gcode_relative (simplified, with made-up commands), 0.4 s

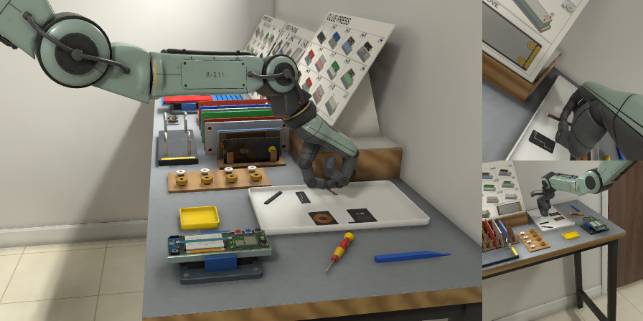R 812 -110 26, -4 1 -100, 89 -45 -4, 0, tips 22 48 128, 25 64 130, 8 54 76, -14 52 68. Base. Camera 201 -787 425, 49 80 -35, 85 -52 0

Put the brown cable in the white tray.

G91 G1 X7.7 Y2.1 Z-21.2 A-0.2 B0.1 C2.2 S0.0
